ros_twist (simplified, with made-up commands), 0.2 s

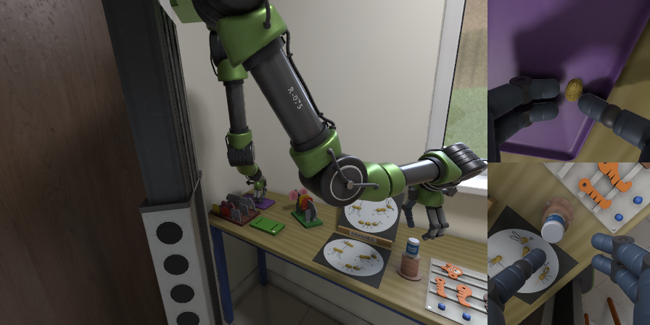R 583 -58 963, 0 0 -100, 5 -100 0, 43, tips 0 -31 146, 12 30 147, -12 30 147. L 188 605 785, 3 3 -100, 56 83 4, 16, tips 0 17 129, 12 -16 131, -12 -16 131. Base. Camera 61 -604 1381, 3 96 -27, 99 -6 -9

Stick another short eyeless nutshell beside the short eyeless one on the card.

right_twist: {linear: {x: 0.000, y: 0.000, z: 0.000}, angular: {x: 0.00, y: 0.00, z: 0.00}}
right_gripper: {position: 0.044}
right_thumb: {thumb_x: 0.000, thumb_y: 0.000, thumb_z: 0.000}
right_index: {index_x: 0.000, index_y: 0.000, index_z: 0.000}
right_middle: {middle_x: 0.000, middle_y: 0.000, middle_z: 0.000}
left_twist: {linear: {x: 0.000, y: 0.000, z: 0.000}, angular: {x: 0.00, y: 0.00, z: 0.00}}
left_gripper: {position: 0.006}
left_thumb: {thumb_x: 0.000, thumb_y: -0.013, thumb_z: 0.000}
left_index: {index_x: 0.000, index_y: 0.012, index_z: 0.000}
left_middle: {middle_x: 0.000, middle_y: 0.013, middle_z: 0.000}
cmd_vel: {linear: {x: 0.000, y: 0.000}, angular: {z: 0.00}}
